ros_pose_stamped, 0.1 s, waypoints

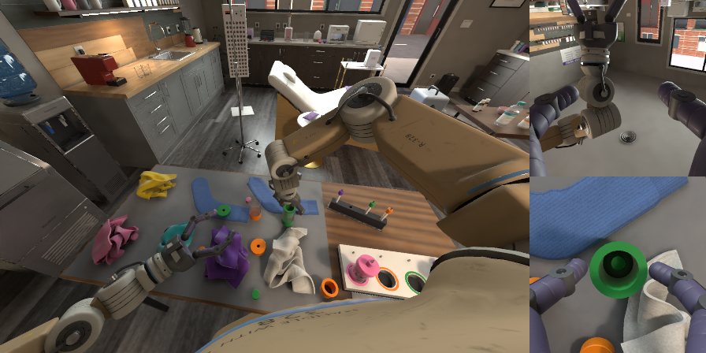R 406 -252 949, 17 -27 -95, -85 -52 -1, 53, tips 0 -35 146, 0 35 146. L 350 4 1081, 36 -93 0, 93 36 0, 69, tips 0 43 146, 0 -42 147. Base. Head -22 46. Camera 79 -9 1514, 65 -27 -71, -38 -93 1
right_pose: {position: {x: 0.4062, y: -0.2516, z: 0.9486}, orientation: {x: 0.860, y: -0.484, z: 0.143, w: 0.077}}
right_gripper: {position: 0.0532}
right_thumb: {thumb_x: 0.0000, thumb_y: -0.0348, thumb_z: 0.1459}
right_index: {index_x: 0.0000, index_y: 0.0351, index_z: 0.1463}
left_pose: {position: {x: 0.3497, y: 0.0042, z: 1.0812}, orientation: {x: 0.402, y: 0.582, z: -0.400, w: 0.582}}
left_gripper: {position: 0.0687}
left_thumb: {thumb_x: 0.0000, thumb_y: 0.0428, thumb_z: 0.1457}
left_index: {index_x: 0.0000, index_y: -0.0425, index_z: 0.1466}
base: {forward: 0.0000, left: 0.0000, turn_left: 0.000}
head: {pan: -0.385, tilt: 0.801}

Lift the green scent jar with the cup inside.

right_pose: {position: {x: 0.4060, y: -0.2519, z: 0.9487}, orientation: {x: 0.860, y: -0.484, z: 0.143, w: 0.077}}
right_gripper: {position: 0.0583}
right_thumb: {thumb_x: 0.0000, thumb_y: -0.0383, thumb_z: 0.1459}
right_index: {index_x: 0.0000, index_y: 0.0364, index_z: 0.1463}
left_pose: {position: {x: 0.3495, y: 0.0043, z: 1.0808}, orientation: {x: 0.403, y: 0.586, z: -0.403, w: 0.577}}
left_gripper: {position: 0.0692}
left_thumb: {thumb_x: 0.0000, thumb_y: 0.0431, thumb_z: 0.1457}
left_index: {index_x: 0.0000, index_y: -0.0431, index_z: 0.1465}
base: {forward: 0.0006, left: 0.0002, turn_left: 0.000}
head: {pan: -0.376, tilt: 0.802}
